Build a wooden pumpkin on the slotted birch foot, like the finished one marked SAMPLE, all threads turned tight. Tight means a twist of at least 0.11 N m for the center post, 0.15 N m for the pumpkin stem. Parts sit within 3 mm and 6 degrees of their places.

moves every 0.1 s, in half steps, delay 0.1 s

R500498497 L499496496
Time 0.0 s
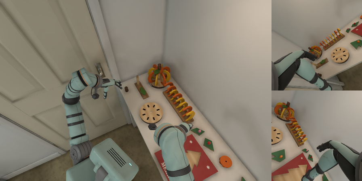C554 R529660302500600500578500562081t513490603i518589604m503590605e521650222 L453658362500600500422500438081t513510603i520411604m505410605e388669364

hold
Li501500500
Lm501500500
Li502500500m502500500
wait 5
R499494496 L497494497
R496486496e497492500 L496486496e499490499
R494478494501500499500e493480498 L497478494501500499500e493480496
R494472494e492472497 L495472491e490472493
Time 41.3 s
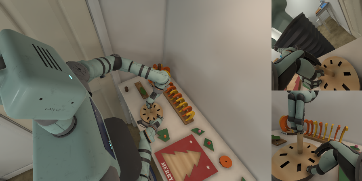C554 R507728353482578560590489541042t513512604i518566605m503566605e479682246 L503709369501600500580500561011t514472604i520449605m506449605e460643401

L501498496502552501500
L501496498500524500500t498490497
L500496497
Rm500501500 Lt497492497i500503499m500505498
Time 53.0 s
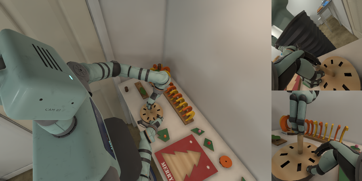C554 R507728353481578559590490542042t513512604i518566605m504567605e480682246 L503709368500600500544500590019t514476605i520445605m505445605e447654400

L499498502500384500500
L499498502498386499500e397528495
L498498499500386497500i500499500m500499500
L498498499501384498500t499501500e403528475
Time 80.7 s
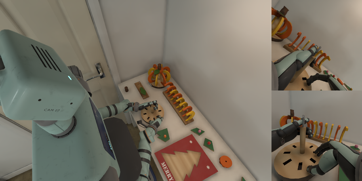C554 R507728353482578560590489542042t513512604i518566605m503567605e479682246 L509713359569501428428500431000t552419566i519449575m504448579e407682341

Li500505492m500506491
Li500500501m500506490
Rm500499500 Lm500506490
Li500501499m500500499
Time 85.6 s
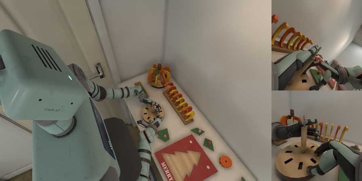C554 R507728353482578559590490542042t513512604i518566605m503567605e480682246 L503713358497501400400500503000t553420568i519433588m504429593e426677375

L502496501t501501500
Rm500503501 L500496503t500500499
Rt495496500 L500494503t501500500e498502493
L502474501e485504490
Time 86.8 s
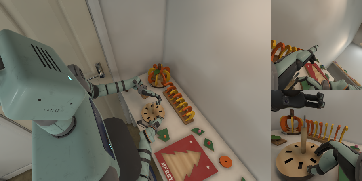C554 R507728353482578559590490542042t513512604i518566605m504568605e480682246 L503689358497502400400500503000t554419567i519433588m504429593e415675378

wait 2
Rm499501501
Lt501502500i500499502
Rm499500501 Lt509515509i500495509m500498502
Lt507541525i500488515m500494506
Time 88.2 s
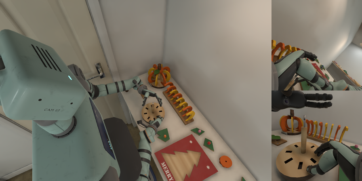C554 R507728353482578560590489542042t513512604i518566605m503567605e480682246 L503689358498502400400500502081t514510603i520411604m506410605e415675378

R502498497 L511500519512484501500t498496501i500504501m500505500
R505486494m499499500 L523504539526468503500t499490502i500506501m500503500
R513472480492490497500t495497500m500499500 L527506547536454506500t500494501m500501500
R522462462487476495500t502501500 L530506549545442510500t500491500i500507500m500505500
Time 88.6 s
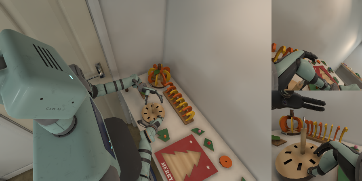C554 R508726352481580557589490544045t508510604i518566605m502567605e483682244 L508691366519519404402499481076t513503605i520417605m506413605e410675376

R535454439480458490500t504502500m501500500 L531504547548436517500t500489500i500511500m500511500e458504472
R545450423473442486500t504503500 L529502543547434521500t500489500i500512500m500511500e473510463
R547448420469434481500t503502500 L530502539545434527500t500489500i500512500m500511500e500522442
R545448423470432477500 L532500540542434531500t500488500i500512500m500512500e539536408
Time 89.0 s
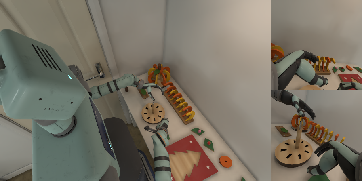C554 R517716336474591531564492577042t512512605i518566605m503567605e515670230 L516694377552555435423498437052t513492605i520430605m506425606e406678368

R541448425474432472500 L532502543536434536500t500488500i500512500m500512500e568534411
R538446426478432470500 L531506542529432543500t500490500i500512500m500512500e583520446
R538446423482436468500 L532504540524432547500t500491500i500505500m500513500e599508481
R539448421486442469500 L534502544520432549500t500496500i500505500m500506500e616496502
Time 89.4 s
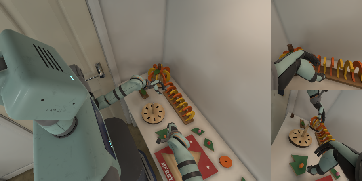C554 R526705319489599505517497598042t513512605i518566605m503567605e538644223 L523696388552582478463498407025t513479605i520443606m506440606e423682356

R531458435492456478500 L537504547515432550500t500496500m500506500e634482514
R522470456496472489500 L540504549508432552500t501490497i499507499m500505498e646464521
R510484477497486495500 L544506555502434552500t500498500i500501500m500503500e656444521
R502492494 L544506557497438549500m500501500e655424513
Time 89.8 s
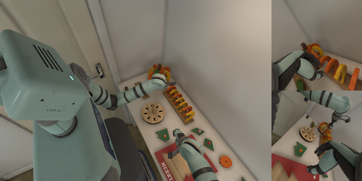C554 R532699308500600500494500600042t513512605i518566605m503567605e543630217 L531699401521598502514499401012t513472604i519448605m506447605e454675361

L536504548493452538500
L526500535493468525500
L511498519497484513500
hold
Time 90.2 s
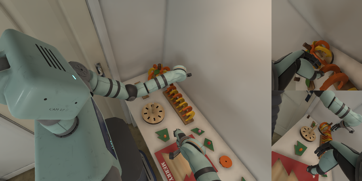C554 R532699308500600500494500600042t513512605i518566605m503567605e543630217 L537700409500600500540500408016t513475605i520446605m506447605e475661363

hold
hold
hold
hold
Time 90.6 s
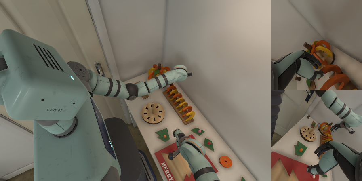C554 R532699308500600500494500600042t513512605i518566605m503567605e543630217 L537700409500600500540500408016t513475605i520446605m506447605e475661363

R499498502 L497498500
R499500502
hold
hold
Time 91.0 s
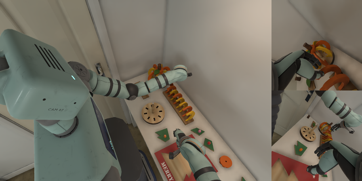C554 R532699308500600500494500600042t513512605i518566605m503567605e543630217 L537700409500600500540500408016t513475605i520446605m506447605e475661363

R497496500 L497496500
hold
L497504500
L496514499
L496520499
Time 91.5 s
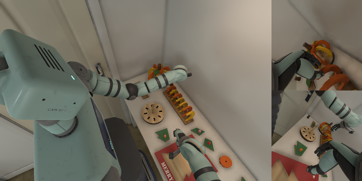C554 R532699309500600500494500600042t513512605i518566605m503567605e543630218 L537702409500600500540500408016t513475605i520446605m506447605e474661363

L496524499
L497518500t500494500i500506500m500505500
hold
Lt500494500i500506500m500505500
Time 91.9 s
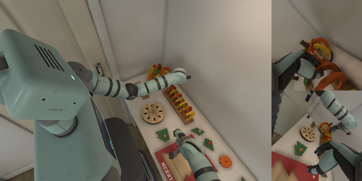C554 R532699309500600500494500600042t513512605i518566605m503567605e543630218 L536706409500600500540500408009t513471605i520450606m506450605e474661364

Lt500494500i500506500m500506500
Lt500497499i500502499m500501499
Lt501492497i499504498m499503498
Lt501487495i499505497m499504497
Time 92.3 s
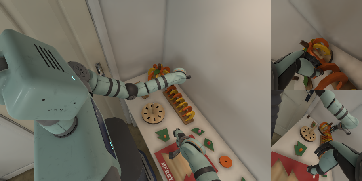C554 R532699308500600500494500600042t513512605i518566605m503567605e543630218 L536706409500600500540500408006t512470605i520452606m506451605e474661364

Lt502486494i499506497m499506497
L497486500t502487495
L497464500
L491452495497508508500
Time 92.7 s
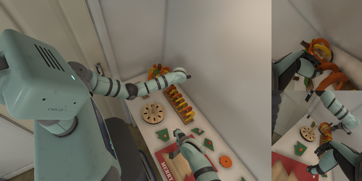C554 R532699309500600500494500600042t513512605i518566605m503567605e543630218 L536703410500600500540500408004t513469604i521452605m505452605e474661363

L476452489493522522500
L459458478492536529500
L442466467494552531500e456538488
L437476453497564526500e432552490
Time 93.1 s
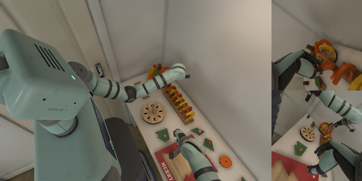C554 R532699308500600500494500600042t513512605i518566605m503567605e543630217 L528694405481598498513500401004t513469604i521452605m505452605e469666360

L445486437499570514500e417554493
L461496424498572503500e411546504
L477504416495576493500e408534520
L487510413491578488500e411522539
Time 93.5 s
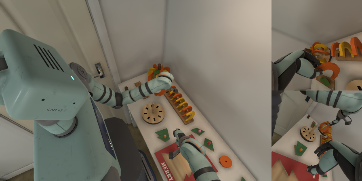C554 R532699308500600500494500600042t513512605i518566605m503567605e543630218 L519693389480597510458500409004t513469604i521452605m505452605e449677361

L491514411487578485500e417510554
L488516412483578486500e423498562
L481516411481578488500e431488565
L468514414482574491500e433482562
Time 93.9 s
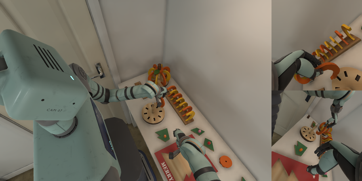C554 R532699309500600500494500600042t513512605i518566605m503567605e543630218 L517696370495600508414500448004t513469604i521452605m505452605e432677374

L452514419484570495500e434478555
L449516435487554497500e444478542
L461520459492534501500
L479516478496518502500
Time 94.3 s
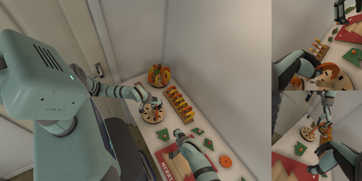C554 R532699309500600500494500600042t513512605i518566605m503567605e543630218 L508700356499600501401499487004t513469604i521452605m505452605e420673382

L492508491
hold
L498498499498500499500
hold
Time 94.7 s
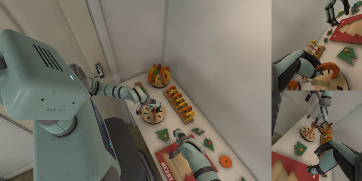C554 R532699309500600500494500600042t513512605i518566605m503567605e543630218 L508701354499600500401499489004t513469604i521452605m505452605e419673383

Lt501488496i498507498
L500500500
L503504500500496500500
L503504500
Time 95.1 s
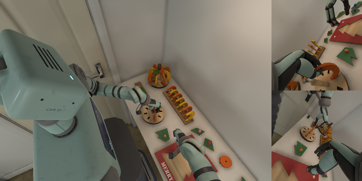C554 R532699309500600500494500600042t513512605i518566605m503567605e543630218 L508702355499600500401499488004t512469604i520452605m505452605e419673382

L500502500
L498500499
L498502499
L497502500
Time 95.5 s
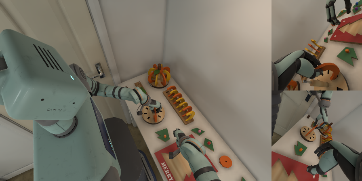C554 R532699309500600500494500600042t513512605i518566605m503567605e543630218 L508703354499600500401499488004t512469604i520453605m505452605e419673382

L497502500
L497506498
L497508498501502498500
L499496502
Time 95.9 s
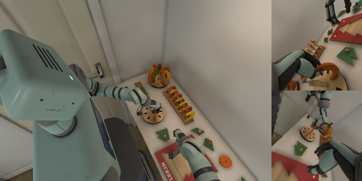C554 R532699308500600500494500600042t513512605i518566605m503567605e543630218 L508704354500600500401500488004t512469604i520453605m505452605e419673382

hold
hold
hold
hold
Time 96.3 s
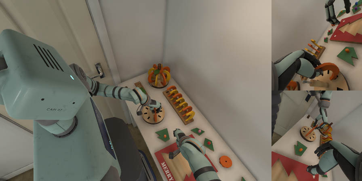C554 R532699309500600499494501600042t513512605i518566605m503567605e543630218 L508703355500600500401500489004t512469604i520453605m505452605e419673382

hold
L498496499501502498500
L500492500
L500492497500500500500
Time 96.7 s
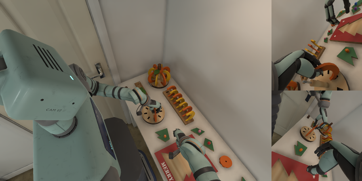C554 R532699309500600500494500600042t513512605i518566605m503567605e543630218 L508703355501600501401501489004t512469604i520453605m505452605e419673383

L498494493499496502500
L496496492500494500500
L498498496500496500500
hold
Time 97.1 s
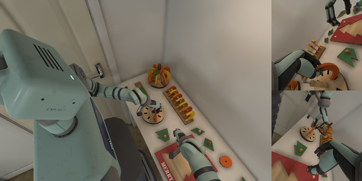C554 R532699309500600500494500600042t513512605i518566605m503567605e543630218 L508702354500600500401500486004t512469604i520453605m505452605e419674381

L498500499
hold
L497500500
L497502500
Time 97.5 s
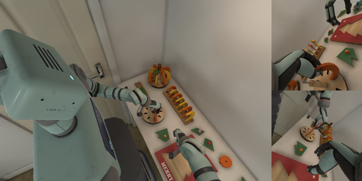C554 R532699309500600500494500600042t513512605i518566605m503567605e543630218 L508703354500600500401500486004t512469604i520453605m505452605e419674381

L498504499
L497504500
L496504502497504498500
L495506503495506496500
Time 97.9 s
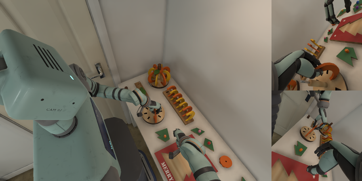C554 R532699309500600500494500600042t513512605i518566605m503567605e543630218 L508704354500600500401500488004t512469604i520453605m505452605e418673382

L495508503497506498500
L496506502498504496500
hold
L497498500500500500500
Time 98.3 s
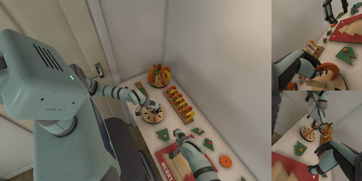C554 R532699309500600500494500600042t513512605i518566605m503567605e543630218 L508706354503600498400503491004t512469604i520453605m505452605e416672383

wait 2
L498498499t501493498i499504499m500503499
Lt500499500i500501500m500501500
Lt500501500i500499500m500499500
Lt500501500i500498500m500498500
Lt500502500i500497500m500497500
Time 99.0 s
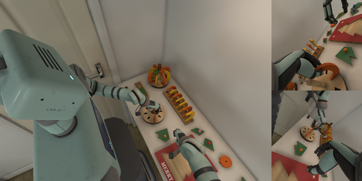C554 R532699309500600500494500600042t513512605i518566605m503567605e543630218 L507706354502600498400502491008t512471605i520451606m505451605e416672383

Lt500502500i500497500m500497500
Lt500504500i500496500m500497500
hold
Lt501502500
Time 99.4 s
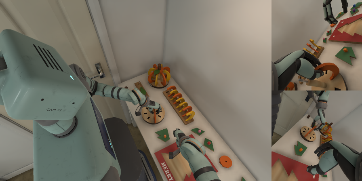C554 R532699309500600500494500600042t513512605i518566605m503567605e543630218 L507706354502600498400502491015t512474605i520447606m505447605e416672383

hold
L498490499
L498476499
L508468499500506500500
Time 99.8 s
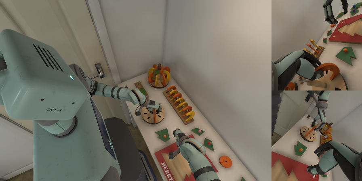C554 R532699309500600500494500600042t513512605i518566605m503567605e543630218 L507704354502600498400502491016t513475605i520446606m505447605e416672383

L527472498500516500500
L552478495500530500500
L580482492502550501500
L595484493502564501500
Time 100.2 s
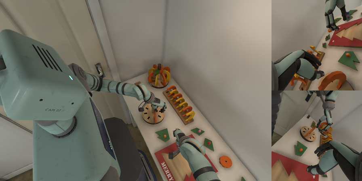C554 R532699309500600500494500600042t513512605i518566605m503567605e543630218 L519699353501600498401501515016t513475605i520446606m505447605e431667391

L596486494502570501500
L596492494500572500500e613448512
L595498496500574500500e614456485
L595502496501572498500
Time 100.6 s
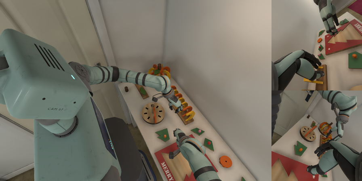C554 R532699309500600499494501600042t513512605i518566605m503567605e543630218 L541699353499600499424500565016t513475605i520446606m505447605e456656394

L598502495501566498500
L586502494501556498500
L563500494501538496500
L538500494501520496500
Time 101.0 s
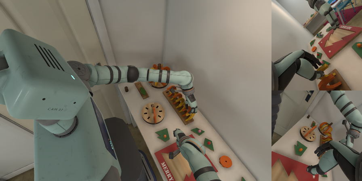C554 R533699309500600500494500600042t513512605i518566605m503567605e543630218 L560700352499600499457500590016t513475605i520446606m505447605e481646379

L512498497501508498500
hold
hold
L496498502
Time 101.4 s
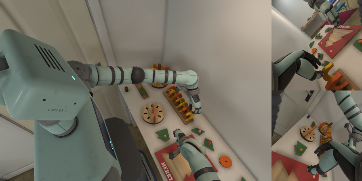C554 R532699308500600500494500600042t513512605i518566605m503567605e543630217 L562700352500600500460500592016t513475605i520446606m505447605e484644376

L497504500
L497514498
L495520496
L496522499
